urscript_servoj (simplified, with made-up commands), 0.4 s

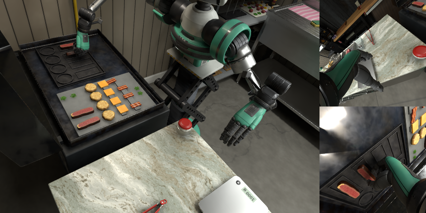R joints 109 78 -116 105 80 -60 -71, 484 -424 44, 38 -59 -71, 7 79 -61, 14, tips 15 26 125, 15 68 126, 6 43 71, -9 40 64, -22 39 57. L joints -7 48 59 122 68 -106 -5, 322 495 194, 0 0 -100, -100 0 0, 96, tips 15 12 123, 21 -106 124, 4 -106 125, -13 -107 122, -28 -104 102. Torso joints 300. Base. Camera 943 668 848, -52 -46 -72, -76 64 14
right: servoj([1.9027, 1.3657, -2.0298, 1.8294, 1.4008, -1.0535, -1.2434])
right: rq_move(217)
right: set_thumb([0.015, 0.026, 0.125])
right: set_index([0.015, 0.068, 0.126])
right: set_middle([0.006, 0.043, 0.071])
right: set_ring([-0.009, 0.040, 0.064])
right: set_little([-0.022, 0.039, 0.057])
left: servoj([-0.1236, 0.8462, 1.0212, 2.1327, 1.1943, -1.8423, -0.0825])
left: rq_move(0)
left: set_thumb([0.015, 0.012, 0.123])
left: set_index([0.021, -0.106, 0.124])
left: set_middle([0.004, -0.106, 0.125])
left: set_ring([-0.013, -0.107, 0.122])
left: set_little([-0.028, -0.104, 0.102])
set_torso([0.300])
set_base([0.000, 0.000, 0.0000])

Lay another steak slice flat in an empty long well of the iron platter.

right: servoj([1.9135, 1.4117, -1.9740, 1.7983, 1.5970, -1.0424, -1.3578])
right: rq_move(192)
right: set_thumb([0.015, 0.018, 0.125])
right: set_index([0.015, 0.075, 0.126])
right: set_middle([0.006, 0.044, 0.074])
right: set_ring([-0.010, 0.040, 0.066])
right: set_little([-0.021, 0.039, 0.059])
left: servoj([-0.1236, 0.8461, 1.0215, 2.1336, 1.1945, -1.8427, -0.0819])
set_base([0.000, 0.000, 0.0001])
